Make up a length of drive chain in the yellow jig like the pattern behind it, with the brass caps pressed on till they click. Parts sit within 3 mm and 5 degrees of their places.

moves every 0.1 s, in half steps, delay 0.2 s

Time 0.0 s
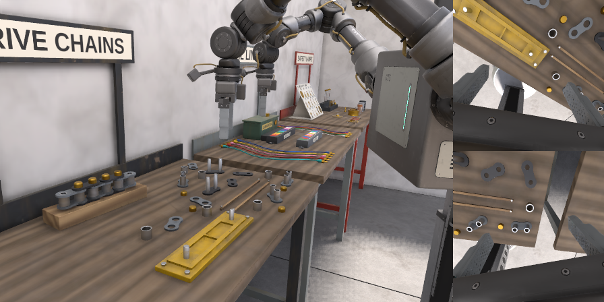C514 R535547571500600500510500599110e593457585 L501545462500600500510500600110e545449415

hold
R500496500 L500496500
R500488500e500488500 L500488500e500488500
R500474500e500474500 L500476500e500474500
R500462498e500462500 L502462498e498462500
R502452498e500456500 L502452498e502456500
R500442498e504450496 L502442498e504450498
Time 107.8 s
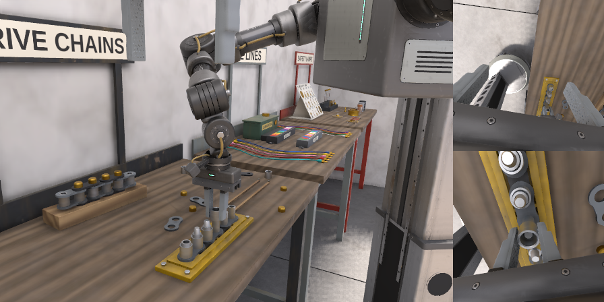C514 R496596445500600500411500546026e483498497 L488501338501600500417500555110e542416313

R500512500
R500512500
R500510500
R502510500
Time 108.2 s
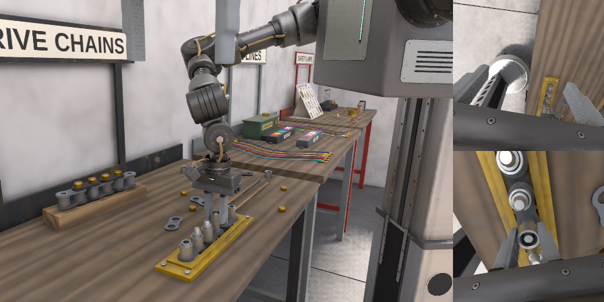C514 R496598445500600500411500546026e483500497 L488501338501600500417500555110e542416313

R502512500
R500512500
R500512500
R500510500
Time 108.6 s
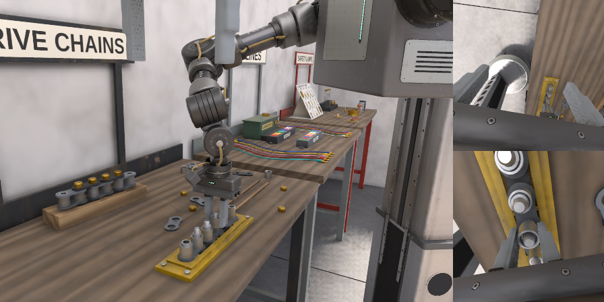C514 R497601445500600500411500546026e484502497 L488501338501600500417500555110e542416313

R500510500
R500508502
hold
hold
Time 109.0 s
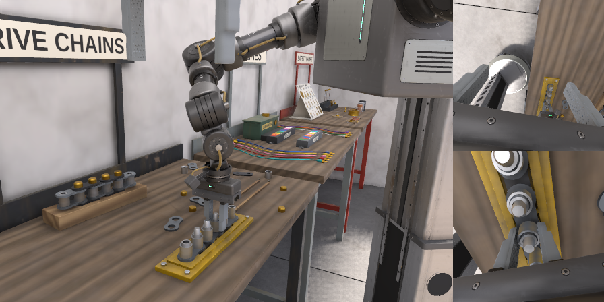C514 R496603445500600500411500546026e484503496 L488501338501600500417500555110e542416313

R500500500
hold
R500500500500500500512
hold
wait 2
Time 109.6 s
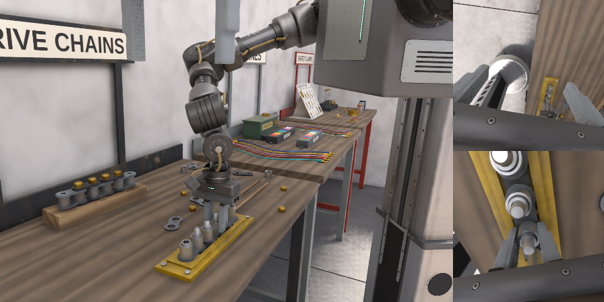C514 R496603445500600500411500546027e485503496 L488501338501600500417500555110e542416313

hold
hold
R502484500
R502466502
R502448506e484460510
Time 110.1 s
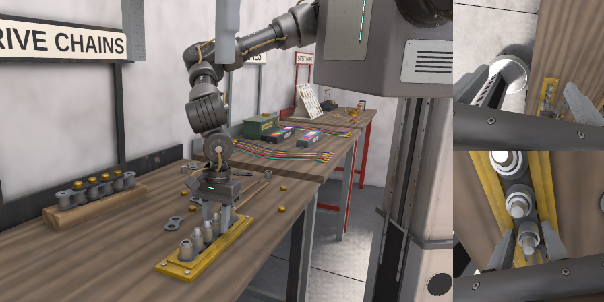C514 R497602445500600500411500546038e484503497 L488501338501600500417500555110e542416313

R506440516500500500503
R515446542
R527462570
R535482594
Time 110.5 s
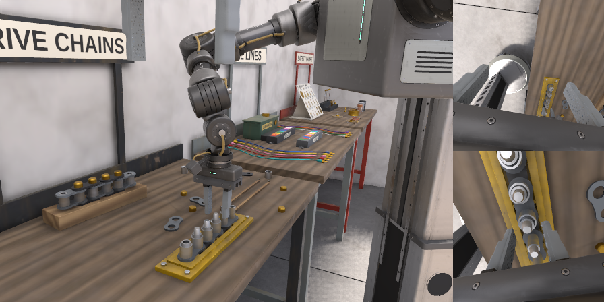C514 R498591449500600500411500546041e481495501 L488501338501600500417500555110e542417313

R541498605
R543508609e507506594
R543510609e513506596
R541510609e519506600
